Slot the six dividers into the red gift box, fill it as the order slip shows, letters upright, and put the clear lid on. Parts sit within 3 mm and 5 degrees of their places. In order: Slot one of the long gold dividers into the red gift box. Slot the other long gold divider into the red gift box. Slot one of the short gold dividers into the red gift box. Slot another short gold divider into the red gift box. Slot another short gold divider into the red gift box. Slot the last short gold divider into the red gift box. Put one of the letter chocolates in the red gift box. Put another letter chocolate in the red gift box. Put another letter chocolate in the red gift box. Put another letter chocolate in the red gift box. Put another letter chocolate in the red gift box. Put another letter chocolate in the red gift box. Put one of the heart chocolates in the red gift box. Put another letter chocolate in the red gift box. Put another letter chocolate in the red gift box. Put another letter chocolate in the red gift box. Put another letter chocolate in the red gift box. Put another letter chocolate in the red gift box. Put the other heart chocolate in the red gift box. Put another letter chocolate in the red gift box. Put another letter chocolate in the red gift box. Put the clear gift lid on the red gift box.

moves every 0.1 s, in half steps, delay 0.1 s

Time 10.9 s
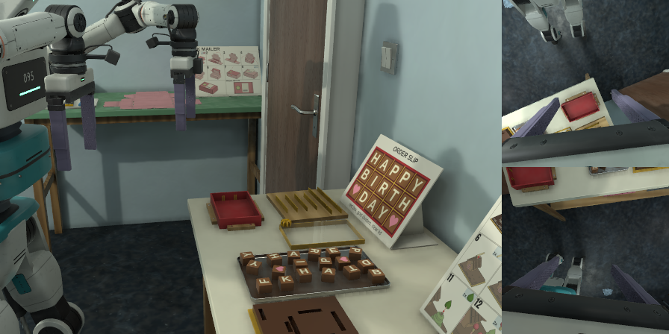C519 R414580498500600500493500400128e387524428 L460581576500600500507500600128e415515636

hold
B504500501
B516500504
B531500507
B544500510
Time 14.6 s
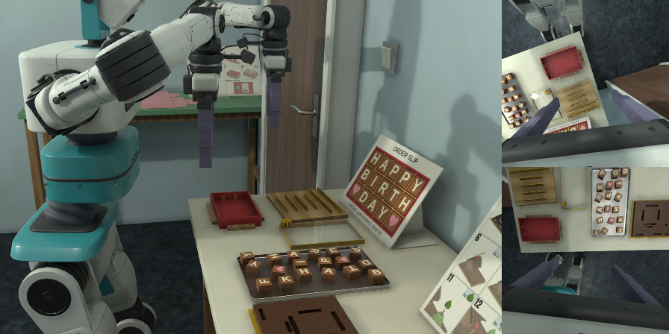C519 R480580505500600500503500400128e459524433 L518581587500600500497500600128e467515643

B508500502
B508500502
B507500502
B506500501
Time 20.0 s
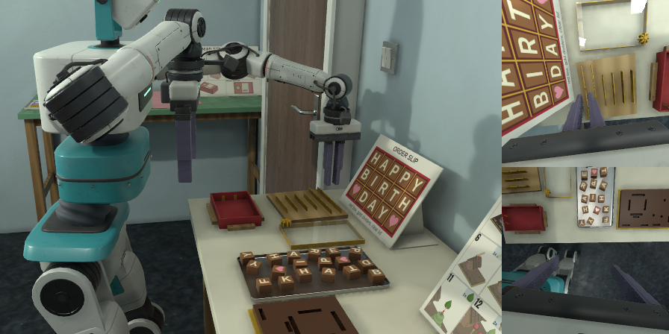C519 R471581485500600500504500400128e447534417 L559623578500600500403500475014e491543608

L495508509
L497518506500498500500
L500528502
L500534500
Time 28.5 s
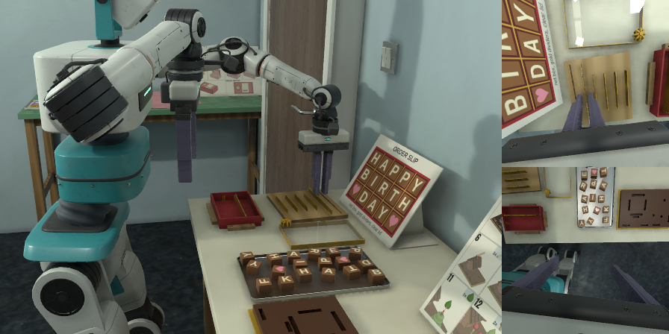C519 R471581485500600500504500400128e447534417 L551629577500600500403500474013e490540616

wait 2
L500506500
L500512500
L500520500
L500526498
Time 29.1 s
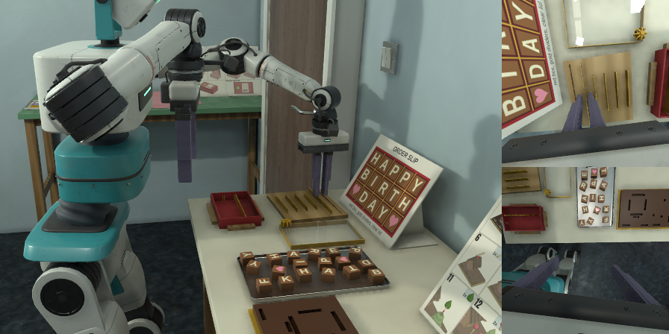C519 R471581485500600500504500400128e447534417 L551631577500600500403500474013e490541615

L500522498
L498514500
L500506502
hold
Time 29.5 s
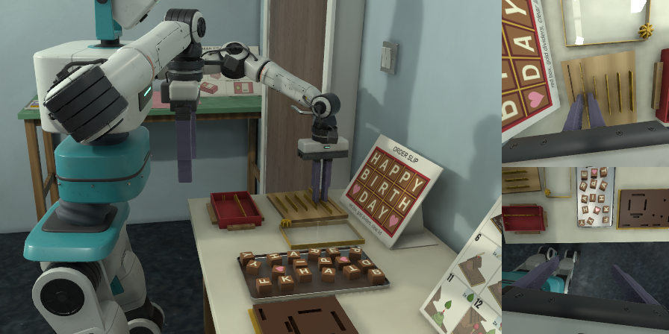C519 R471581485500600500504500400128e447534417 L551635577500600500403500474013e491544615

L500500500
L500500498500500500487
hold
L500500500
hold
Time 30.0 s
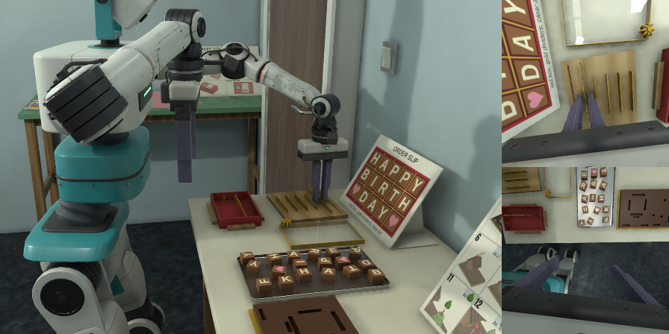C519 R471581485500600500504500400128e447534417 L551636577500600500403500474004e491544615

hold
hold
hold
hold
L500490500500500500505
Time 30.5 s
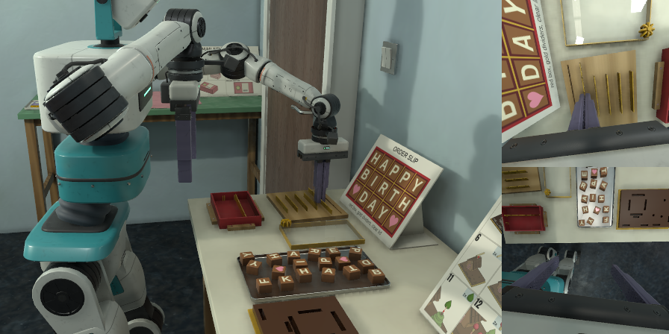C519 R471581485500600500504500400128e447534417 L551636577500600500403500474001e491544615

L500476500
L498460500
L492456497
L469468492500502500500e492458517
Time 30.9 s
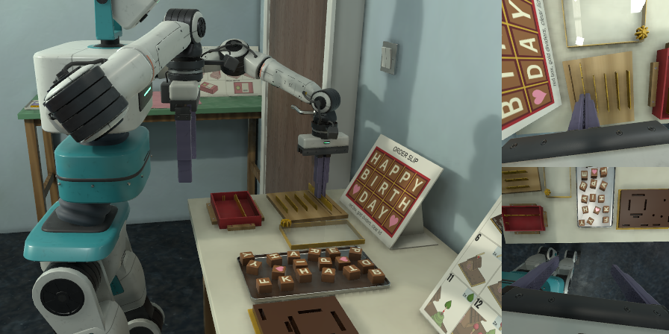C519 R471581485500600500504500400128e447534417 L551631577500600500403500474001e490541616

L439486484
L412496478500502500500
L391500473500502500500
L381500470500504502500
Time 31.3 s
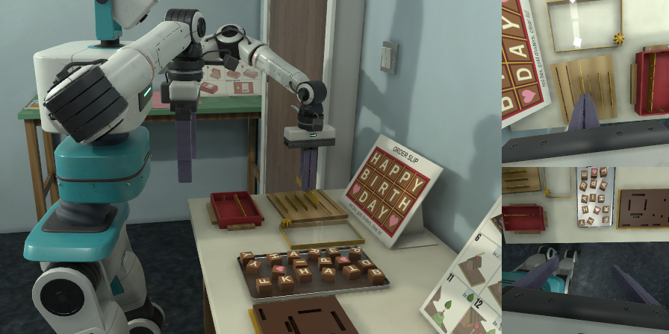C519 R471581485500600500504500400128e447534417 L539626574501600500403500476001e487531622

L378500469500504502500e481452511
L378502469500504502500e482454499
L379502471e485460492
L383502472500502502500e488466486
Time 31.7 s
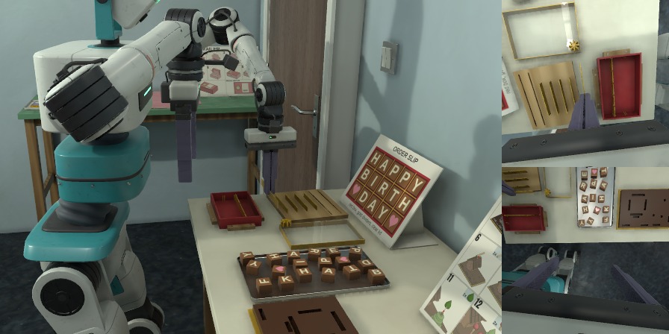C519 R471581485500600500504500400128e447534417 L509626566501600500402501478001e482518624

L395500474500504502500e491472479
L427502482e493482481
L460504489
L485508496
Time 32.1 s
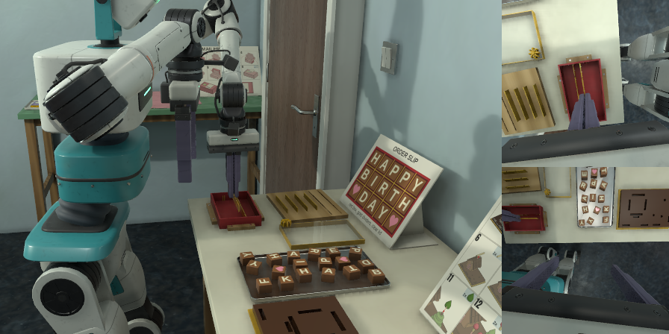C519 R471581485500600500504500400128e447534417 L490626562501600500402501480001e480513621

L498510498
L500510500
L500508500
hold
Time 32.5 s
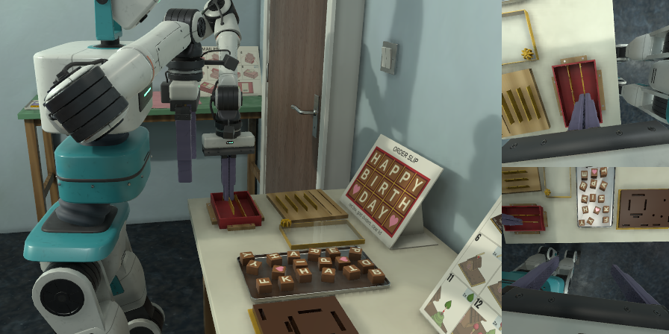C519 R471581485500600500504500400128e447534417 L488628561500600500402500480001e481514620

hold
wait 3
L500502500
L500508498
L500516498
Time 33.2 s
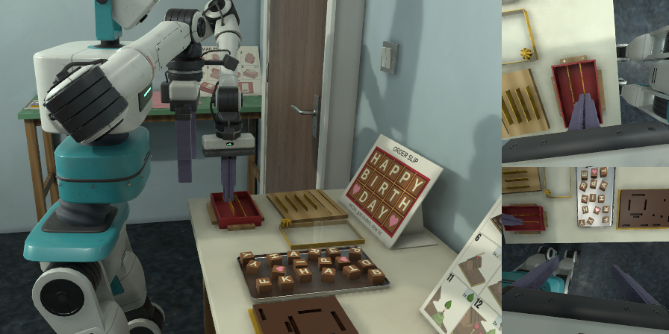C519 R471581485500600500504500400128e447534417 L488629561500600500402500480001e481514620

L500522500
L500524500
L500524500
L500518500
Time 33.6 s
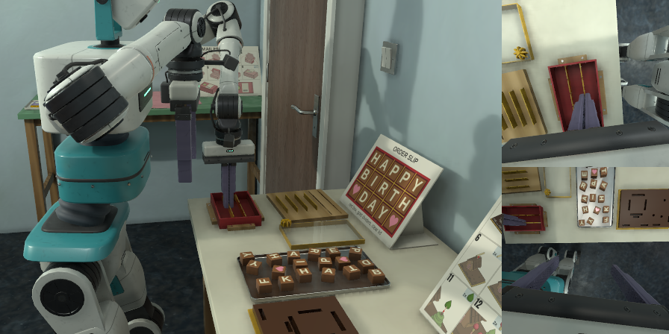C519 R471581485500600500504500400128e447534417 L488635561500600500402500480001e483518617

L500510500
L500504500
hold
hold
L500502500500500500512
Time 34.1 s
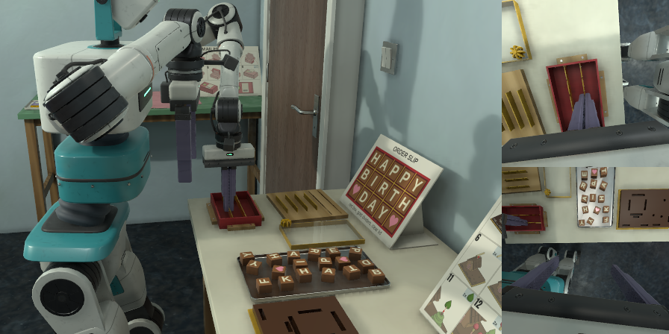C519 R471581485500600500504500400128e447534417 L488636561500600500402500480001e483518617

L500500500
hold
hold
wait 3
L500492500
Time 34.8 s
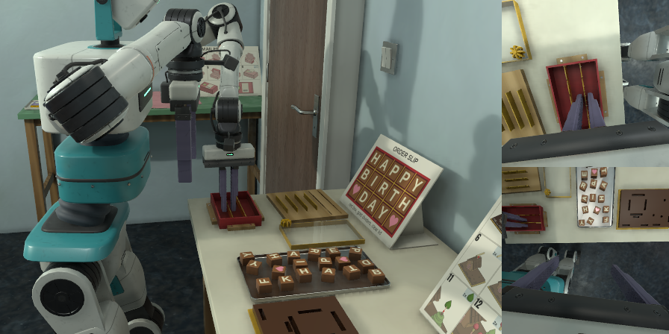C519 R471581485500600500504500400128e447534417 L488636561500600500402500480013e483518617

L500482500
L500468500
L504460501
L523470507
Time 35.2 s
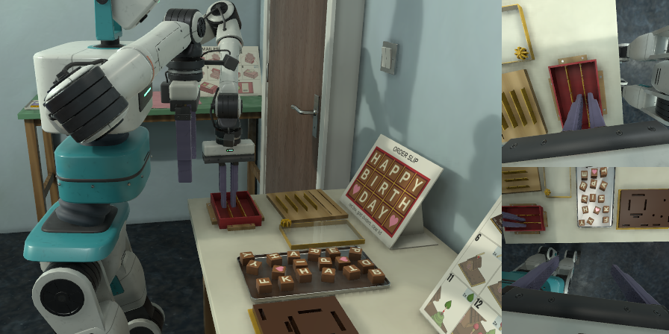C519 R471581485500600500504500400128e447534417 L488632561500600500402500480013e482516619

L546486512
L575496520500498502500e507520519
L598500525500496500500e510526517
L609500527500496500500e512532512
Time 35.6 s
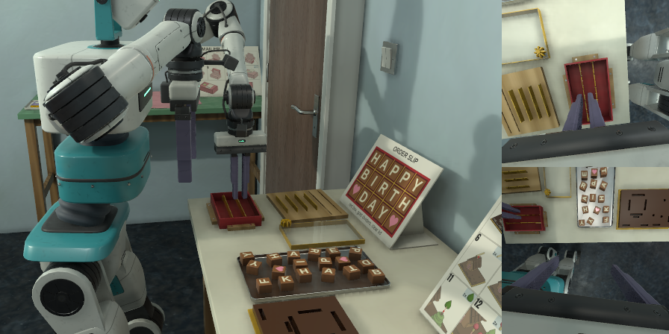C519 R471581485500600500504500400128e447534417 L498627564500600500402500480013e482517623

L611500529500496500500
L613500529
L613500529500498498500
L605502526500496498500
